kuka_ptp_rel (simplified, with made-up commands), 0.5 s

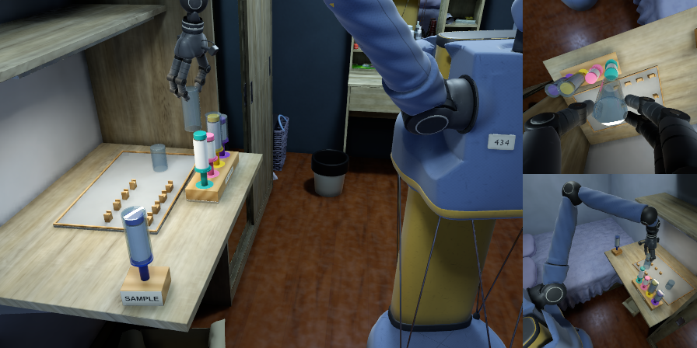R joints -32 147 -131 105 64 37 135, -90 -900 1231, -10 -14 -99, 83 -56 -1, 48, tips 0 -36 177, 15 34 178, -15 35 178. Torso joints 616. Base. Camera 1242 -714 1658, -88 1 -48, 3 100 -2

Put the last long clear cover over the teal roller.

PTP_REL {A1 -2.81, A2 0.11, A3 -0.17, A4 2.54, A5 1.84, A6 -1.44, A7 -0.45}
GRIP(33.5)
SET_torso({t1 -1.2})
